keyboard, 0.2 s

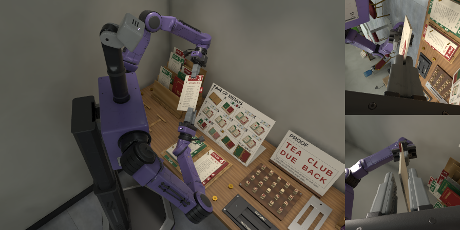R 99 876 883, 25 -53 81, 58 75 31, 22. L 117 790 1059, -25 52 -81, 58 76 31, 2. Base. Camera 1177, 0 72 70, 100 0 0

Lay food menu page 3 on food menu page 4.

R> x22 L> x2
